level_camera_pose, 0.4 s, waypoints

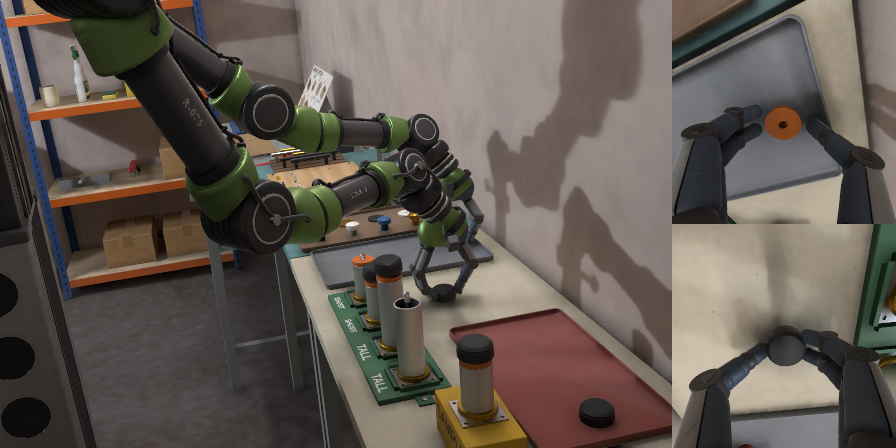R 139 571 1227, -3 100 -1, -98 -3 -19, 34, tips 0 -25 144, 12 26 146, -12 26 146. L 194 575 1491, -2 100 1, 96 2 -27, 48, tips 0 33 146, 12 -32 146, -12 -32 146. Base. Camera 1439, -3 33 94, 99 10 0
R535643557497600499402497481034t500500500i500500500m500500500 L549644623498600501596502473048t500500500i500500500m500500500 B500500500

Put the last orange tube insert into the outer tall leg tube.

R512621561497600498412497452020t500521492i500481494m500481494 L548644623498600501596502473047
